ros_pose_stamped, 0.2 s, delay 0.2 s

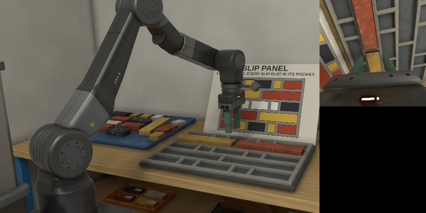R 609 -242 87, 0 -1 -100, -99 11 0, 55. Base. Camera -540 -657 440, 83 51 -22, 51 -86 -6
pose: {position: {x: 0.6093, y: -0.2416, z: 0.0873}, orientation: {x: 0.669, y: -0.744, z: 0.002, w: 0.002}}
gripper: {position: 0.0552}
base: {forward: 0.0000, left: 0.0000, turn_left: 0.000}

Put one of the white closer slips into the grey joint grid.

pose: {position: {x: 0.6359, y: -0.1478, z: 0.0868}, orientation: {x: 0.640, y: -0.768, z: 0.001, w: -0.001}}
gripper: {position: 0.0618}
base: {forward: 0.0000, left: 0.0002, turn_left: 0.000}
